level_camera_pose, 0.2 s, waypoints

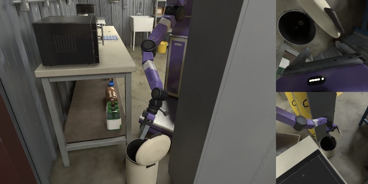R 40 725 815, -36 90 -25, -3 -27 -96, 110. Camera 1306, 1 48 88, 100 -2 0
R510681454464590475497473404110

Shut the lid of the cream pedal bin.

R517678444467590472498469405110
